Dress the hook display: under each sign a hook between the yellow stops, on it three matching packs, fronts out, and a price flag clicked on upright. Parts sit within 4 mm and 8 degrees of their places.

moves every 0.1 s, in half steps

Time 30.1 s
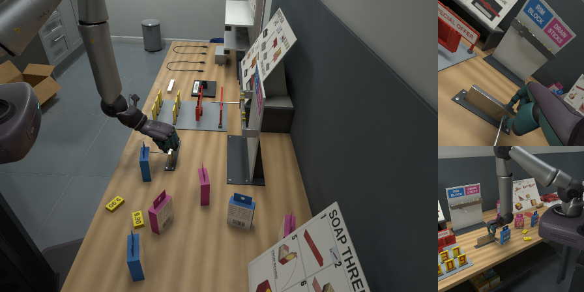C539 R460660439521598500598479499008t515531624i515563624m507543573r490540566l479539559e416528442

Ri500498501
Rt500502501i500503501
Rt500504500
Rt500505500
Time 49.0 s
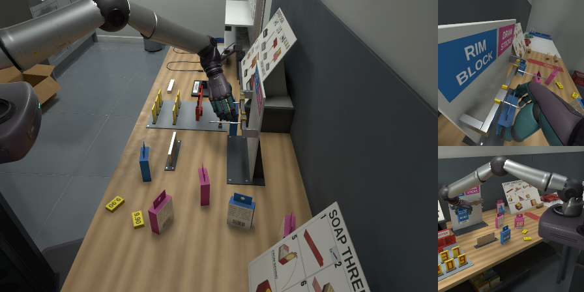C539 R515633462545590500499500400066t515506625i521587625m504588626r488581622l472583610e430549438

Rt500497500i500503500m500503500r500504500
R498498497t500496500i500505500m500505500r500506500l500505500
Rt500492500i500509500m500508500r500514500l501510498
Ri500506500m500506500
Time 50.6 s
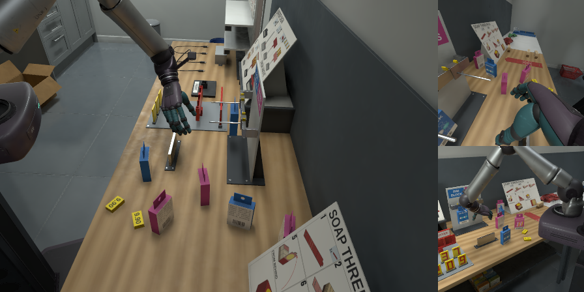C539 R476634443549587492485499401090t515494625i521599625m504599626r488599622l472596607e417522436

R424510389499520494500
R436510382499520494500
R448510375497518495500
R456510372497518495500
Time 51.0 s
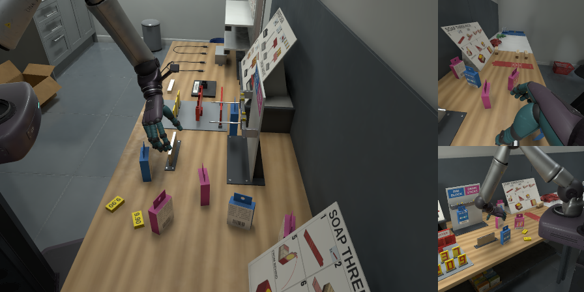C539 R466636425551585487476500403090t515494625i521599625m504599626r488599622l472596607e414516432

R464510369497518495500
R470510368499518494500
R472510367499518494500e509494480
R474510368499518494500
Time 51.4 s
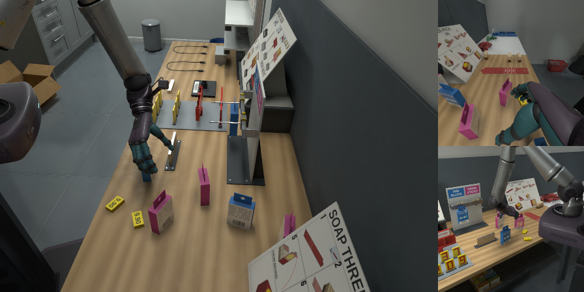C539 R461638400553582480465500407090t515494625i521599625m504599626r488599622l472596607e415514427

R475510372499516494500
R476510378499516494500
R478508400497514495500
R484504425498510497500
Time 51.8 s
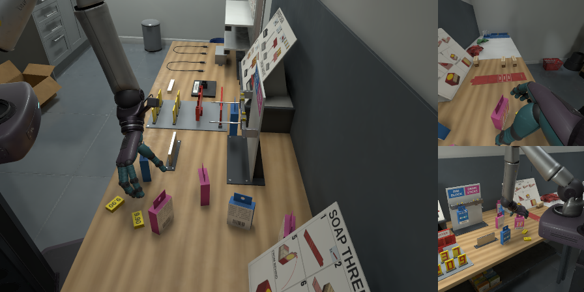C539 R457640380554580474456500410090t515494625i521599625m504599626r488599622l472596607e418515424

R490502457
R495500477
R496500490500502500500
hold
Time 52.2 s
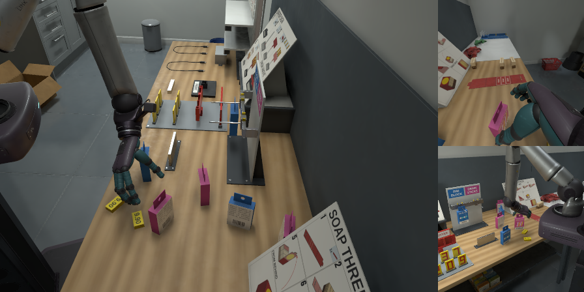C539 R456640376553580473455500411090t515494625i521599625m504599626r488599622l472596607e419515423

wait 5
R499500498
hold
hold
R507522493t500502501i500498501r500496500l500501500
R516542488t500509502i500495501m500498500
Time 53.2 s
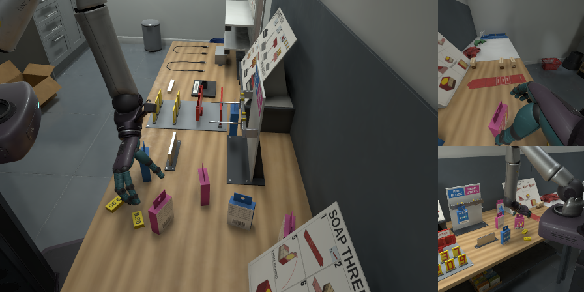C539 R456641376553580473455500411089t515495625i521599626m504599626r488598622l472596607e420516423

R524556482t500502500i500499500m500499500
R526554481t500507501i500497500m500498500r500498500l500499501
R524550482t500498498i500498499m500496499r500496500l500498501
R523542484t500499499m500496500l500496501
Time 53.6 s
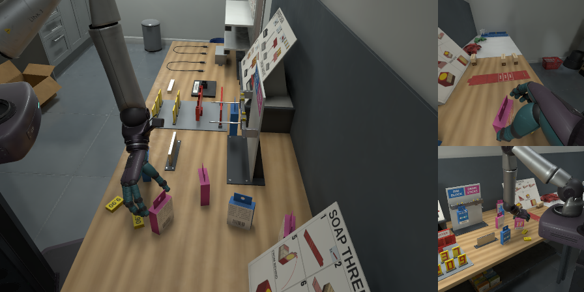C539 R461650373553580472454500411079t515501626i521595626m504596625r488594622l472595607e427526425

R517528489t500498499i500497500m500495500l500498501
Rt500502499
Rt500504500i500497500m500499500
Rt500511501i500494500m500498500r500496500l500496501
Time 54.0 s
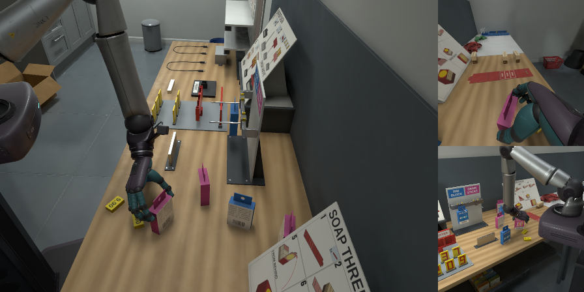C539 R463654372553580473455500411076t515501624i521592626m504592625r488592622l472593608e429529424

Rt500508500i500492500m500495500r500491500
Rt500503500i500496500r500496500l500495501
Rt500496499i500501500m500495500r500496500l500495500
Rt500501500i501500500m499500500
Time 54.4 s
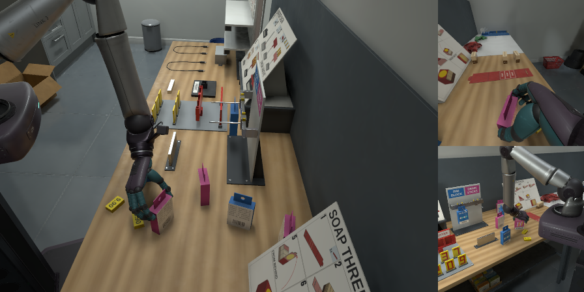C539 R463654372553580473455500411068t515504625i521588626m504588625r488586622l472587609e429529424

Rt501511500i500496500m500499500l500499500
Rt501519500i500491500m500496500
Rt501522498i499488499m500493499
hold
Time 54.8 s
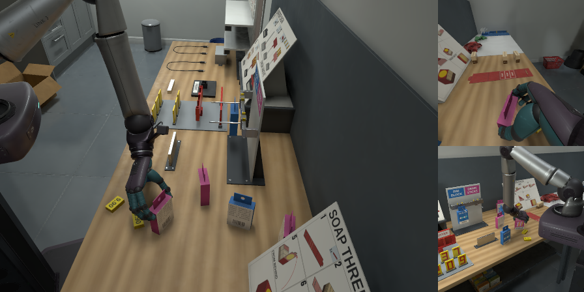C539 R463654372553580473455500411065t515508625i521588625m504588625r488584622l472586609e429529424

Rt501520498i500486499m500491499r500498500l500498500
hold
Rt501520498
hold
hold
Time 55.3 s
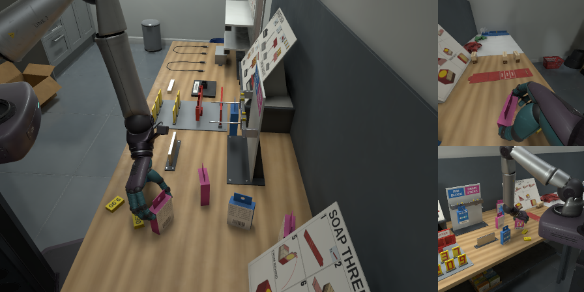C539 R463654372553580473455500411064t515508625i521587625m504587625r488582622l472584609e429529424

R498474501
R501450506
R510434531500494500500
R522436562500486500500
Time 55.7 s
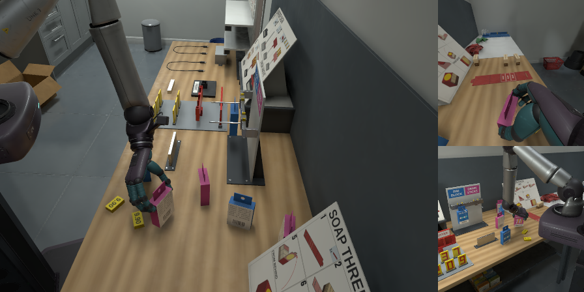C539 R464646375554580474456500410064t515508625i521587625m504587625r488582622l472584609e426523423

R531450591500478500500e456462520
R538462606499474498500
R540474614500474500500
R541476616500474500500
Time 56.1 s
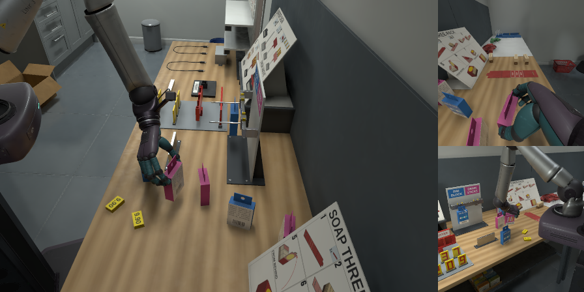C539 R470640391557580480468500405064t515508625i521587625m504587625r488582622l472584609e419518426

R541476616500474500500
R540476614502472499500
R540478614502472499500
R540478614502472499500
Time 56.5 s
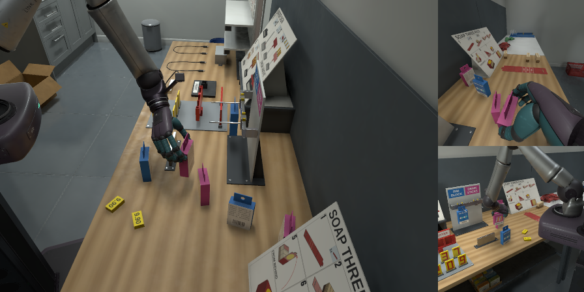C539 R478636414559580491485500401064t515508625i521587625m504587625r488582622l472584609e416517430

R544478609500474500500
R545480599500476500500
R546484570500484500500
R541490540502490499500
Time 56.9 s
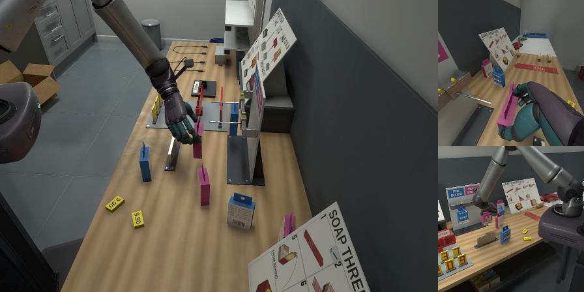C539 R486633431560580498498499400064t515508625i521587625m504587625r488582622l472584609e415519433

R531494516
R518498503
R506498499
hold
hold
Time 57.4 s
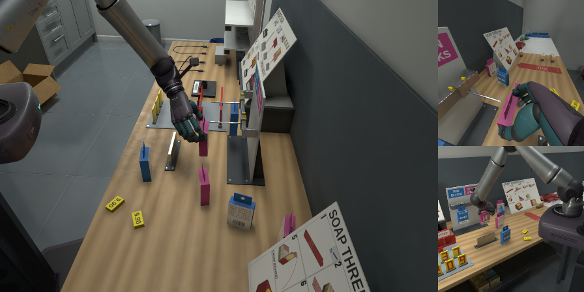C539 R489633432560580500499500400064t515508625i521587625m504587625r488582622l472584609e417520432

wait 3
R500498496
hold
hold
R513496499498500501500
R528496499
R541498498t500520498e515518502
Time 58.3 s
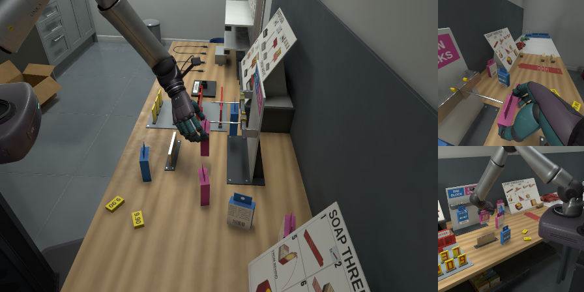C539 R491632432560580499499500400064t515508625i521587625m504587625r488582622l472584609e418520432

R546498498
R557498497500498500500
R569496497
R577498495
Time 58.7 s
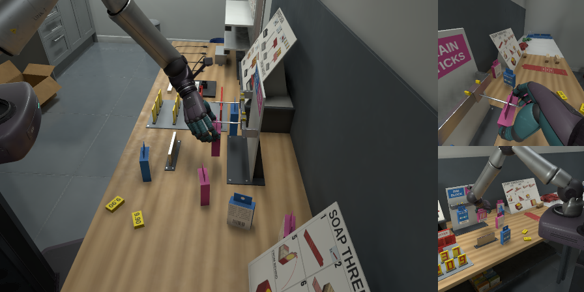C539 R501632432559580499499499400064t514508624i521587625m504587625r488582622l472584609e421524432

R575498496
R562498497
R544500499
R524500497
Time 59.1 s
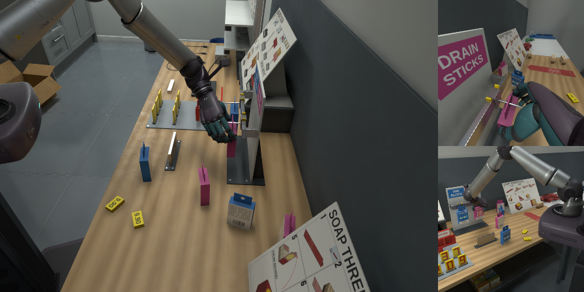C539 R513632432559581499500499400064t514508624i521587625m504587625r488582622l472584609e426530430

hold
hold
hold
Rt501515499i499490500m500494499
R499500498t500505500i500497500m500498500
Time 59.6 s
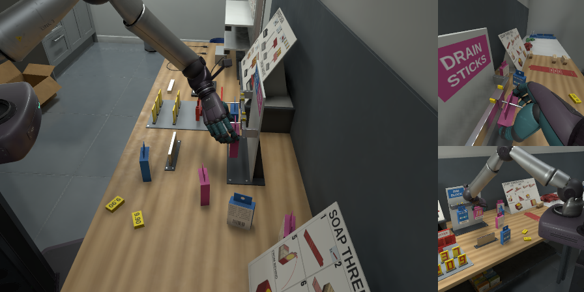C539 R514632432559580499500499400064t514508624i521587625m504587625r488582622l472584609e427531429

Rt500499500i500501500m500501500r500501500l500501500
Rt500497500i500503500m500503500r500504500l500503500
Rt500496500i500505500m500505500r500506500
Rt501491500i500509500m500509500r500513500l500510498
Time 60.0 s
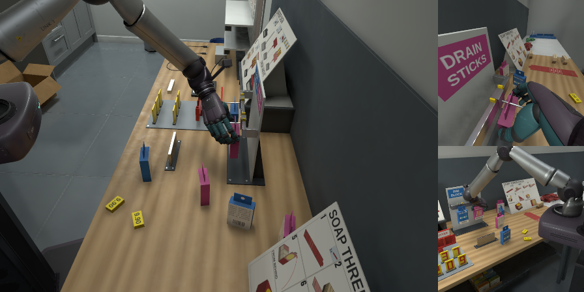C539 R514633432560580499500499400071t514505624i521590625m504590625r488586622l472586609e427531429

Ri500506500m500506500
Rt501496500
R493498497l500503499
R472498496
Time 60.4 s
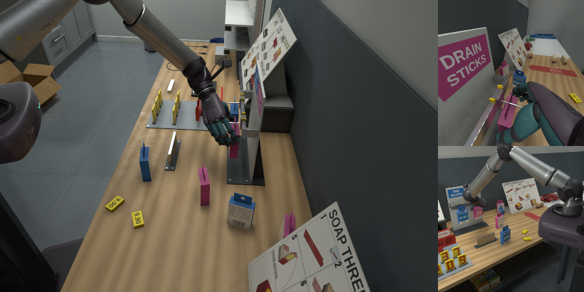C539 R514633432560580499500499400084t515498624i521596625m504596625r488596622l472596607e427531429

R443498495t500497500i500503500m500503500r500504500l500504498
R410500492499500503500
R387500488499498503500e454448512
R372504480500496507500e448446511
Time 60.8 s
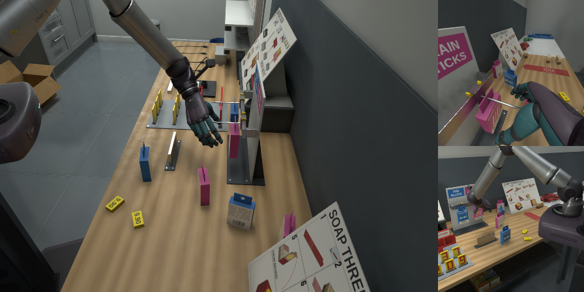C539 R499633431559581500501499400090t515495624i521599625m504599625r488600622l472597606e422524431

R368506476500492507500
R368510473499492510500
R368510473499492510500
R370510472499492510500
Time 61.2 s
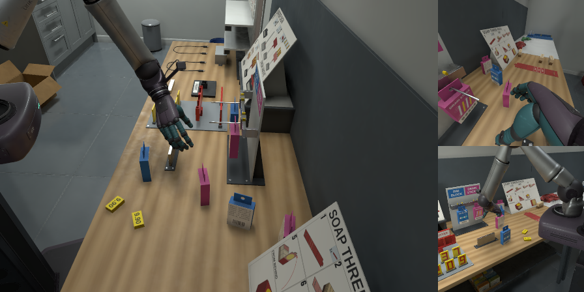C539 R479634428555583502505499400090t515495624i521599625m504599625r488600622l472597606e413515432

R368510473499492510500
R368510473499490510500
R369512475500492512500
R374510475499492510500
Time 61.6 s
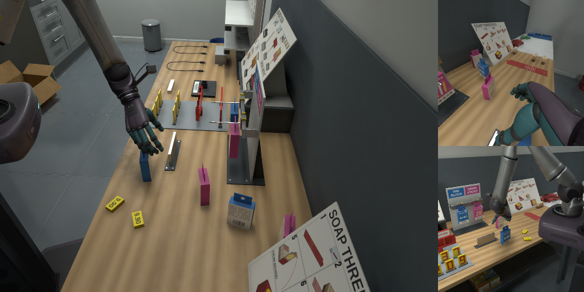C539 R453637423549587505511499401090t515495624i521599625m504599625r488600622l472597606e405510432

R381510475499492510500
R402508478500494507500e469488515
R427506484501496506500
R458504489500498504500
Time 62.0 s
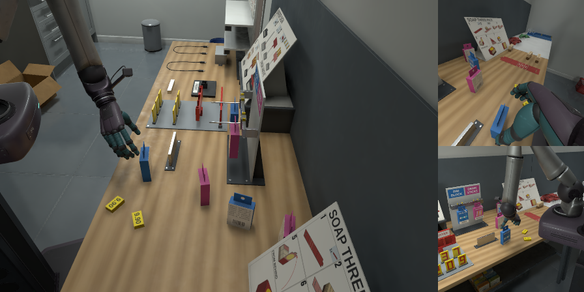C539 R437638420546589507515500401090t515495624i521599625m504599625r488600622l472597606e400507435

R479502492
hold
R496498498
hold
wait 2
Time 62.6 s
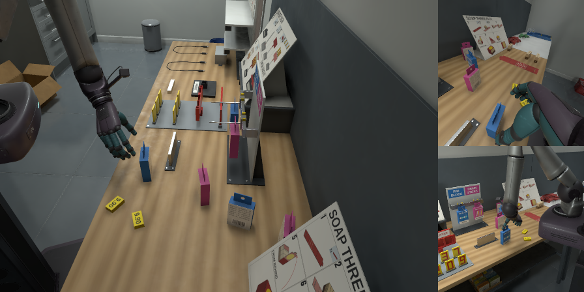C539 R435638420545589507515500401090t515495624i521599625m504599625r488600622l472597606e399507435

R510522501t500504500i500496500m500496500r500497499l500499500
R521546503t500506501i500496501m500499500r500496499
R526562505t500503500i500497500m500497500r500497500
R526560505t500505501i500497501r500495500l499499501
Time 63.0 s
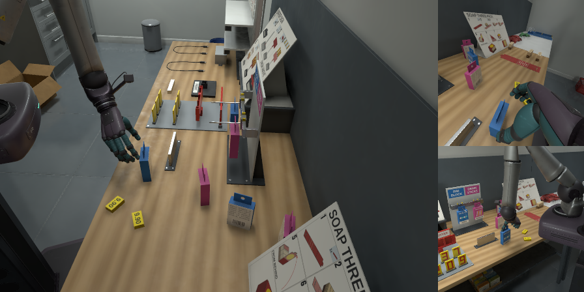C539 R438644421545589507515500401082t515499625i521595626m504597625r488596621l473593608e403513439

R524554501t500502500i500497500m500495500l499500500
R521546499i500496500m500495500
R513530499i500498499
Ri500502500m501500500
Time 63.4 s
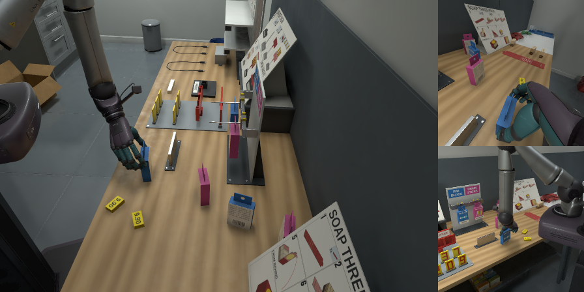C539 R442653422545589507515500401075t515501625i521591626m504592625r488592621l472593608e408521443

Rt500507500i500498500m500498500
Rt500501499i500495500m500495500r500495500l500493502
Rt500508499i500490500l500492502
Rt500502500i500496500m500495500r500495500l500493501
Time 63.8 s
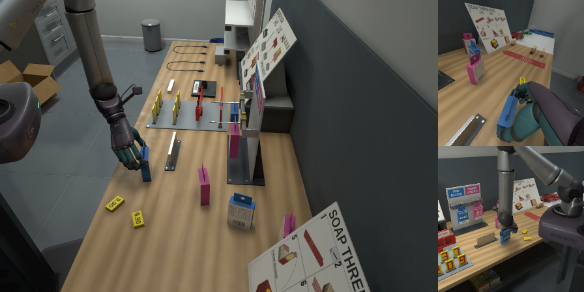C539 R442653422545589507515500401068t515504624i521587626m504588625r488588621l472587609e408521443

Rt500499500i500501500m500495500r500495500
Rt500505500i500498500m500499500r500495500
Rt501515500i500494500m500498500
Rt501524498i500489499m500496499
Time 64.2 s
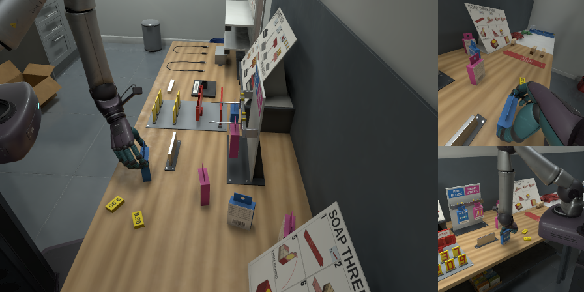C539 R442653422545589507515500401067t515506624i521587626m504587626r488583621l472584609e408521443

Rt501523498i499488499m500494499
Rt501522498i499487499m500492499r500499500l500499500
Ri499486500m500491499r500498500l500498500
hold
hold
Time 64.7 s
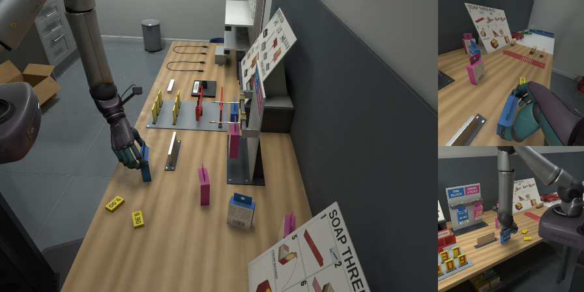C539 R442653422545589507515500401065t515508624i521587625m504588625r488581621l472583609e408521443

R499474498
R503448501
R516420514500502500500
R533410531500504500500
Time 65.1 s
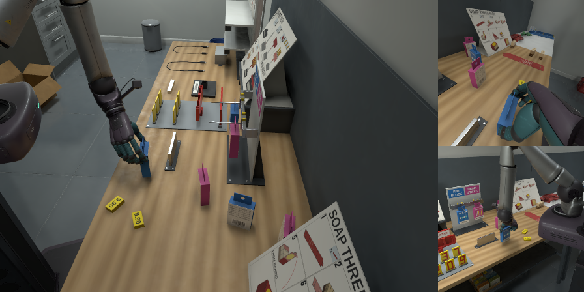C539 R442648422545589506515500401065t515508624i521587626m504588625r488581621l472582609e406515439

R555414551500506500500
R571428565500508500500
R580450575500510500500
R586468581502510499500
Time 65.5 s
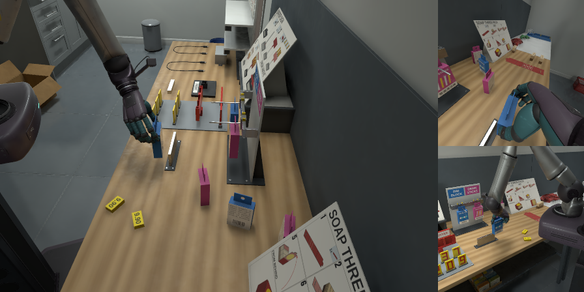C539 R454633433545589504510499401065t515508624i521587626m504588625r488581621l472582609e405508431

R590482585502510499500
R592492584502510499500
R592498584500510500500e537558533
R590502585500508500500
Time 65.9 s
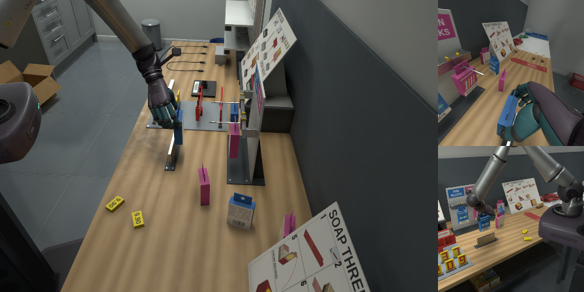C539 R470631447545589501504500400065t515508624i521587626m504587625r488581621l472582609e411516434

R590502581501508497500
R586502571501506497500
R574500548
R558498525502502499500t500522498i500486499
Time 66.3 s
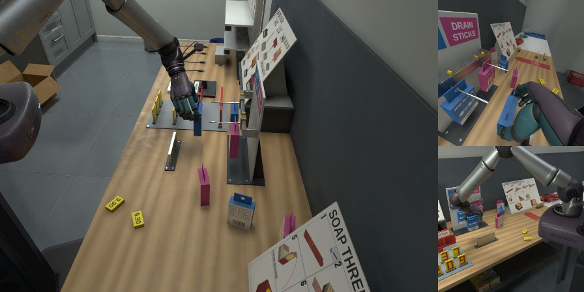C539 R485632460545589499499499400065t515508624i521587626m504587625r488581621l472582609e417527440

R536498508
R520498502
hold
hold
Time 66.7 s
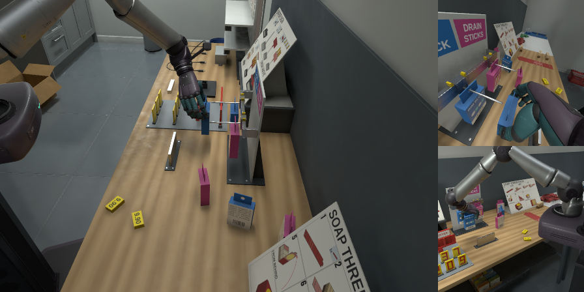C539 R490632462546589499499500400065t514508624i521587625m504588625r488581621l472582609e419531440

hold
R513498499500502500500
R529498501
R540498501
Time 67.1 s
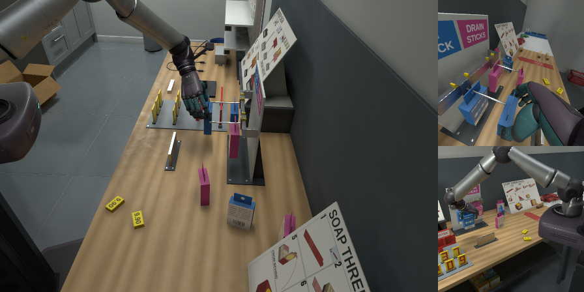C539 R492632462545589499498500400065t514508624i521587625m504588625r488581621l472582609e420532440

R547498499
R554498497
R563496496
R559498496
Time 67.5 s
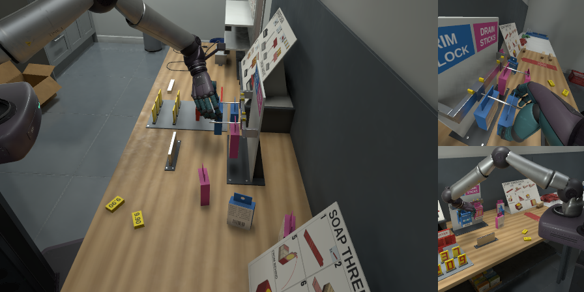C539 R503632462545589499498500400065t514508624i521587625m504588625r488581621l472582609e424538439

R546500498
R524500497
hold
hold
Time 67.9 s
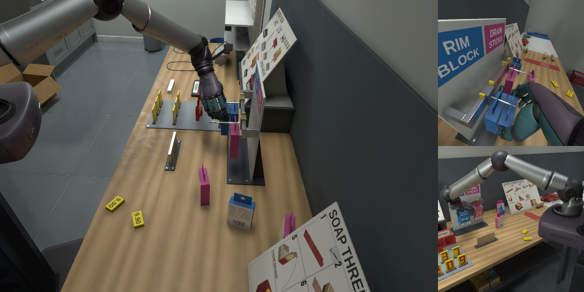C539 R507632462545589499498500400065t514508624i521587625m504588625r488581621l472582609e426542439

hold
R501500497t501511500i500493500m500496500
Rt501500500i500499500m500499500
Rt500498500i500502500m500502500r500502500l500502500
Rt500496500i500504500m500504500r500505500l500505500
